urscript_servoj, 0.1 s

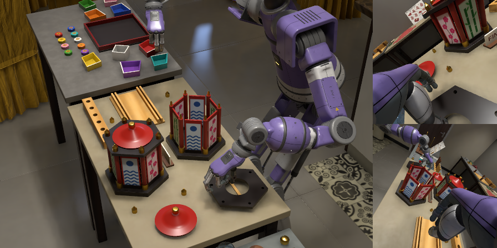R joints 140 76 -111 114 120 -61 -39, 427 -234 222, 0 0 -100, 33 94 0, 9, tips 13 37 124, 21 62 126, 4 59 126, -10 40 66. L joints 18 46 6 116 39 -70 16, 449 356 21, 0 0 -100, -100 -1 0, 65, tips 15 -7 124, 24 -87 126, 7 -87 125, -10 -40 66. Torso joints 446. Base. Camera 1036 1502 1270, -30 -73 -61, -92 39 -2
servoj([2.4475, 1.3189, -1.9398, 1.9843, 2.0897, -1.0617, -0.6831]) # right
rq_move(231) # right
set_thumb([0.013, 0.037, 0.124]) # right
set_index([0.021, 0.062, 0.126]) # right
set_middle([0.004, 0.059, 0.126]) # right
set_ring([-0.010, 0.040, 0.066]) # right
servoj([0.3161, 0.8073, 0.1095, 2.0194, 0.6819, -1.2265, 0.2740]) # left
rq_move(83) # left
set_thumb([0.015, -0.007, 0.124]) # left
set_index([0.024, -0.087, 0.126]) # left
set_middle([0.007, -0.087, 0.125]) # left
set_ring([-0.010, -0.040, 0.066]) # left
set_torso([0.446])
set_base([0.000, 0.000, 0.0000])

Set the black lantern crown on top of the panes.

rq_move(232) # right
set_thumb([0.013, 0.036, 0.124]) # right
set_middle([0.004, 0.059, 0.125]) # right
servoj([0.2941, 0.7822, 0.0910, 1.9815, 0.6523, -1.1688, 0.2548]) # left
set_index([0.023, -0.087, 0.126]) # left
set_middle([0.007, -0.086, 0.125]) # left
set_base([0.000, 0.000, -0.0001])
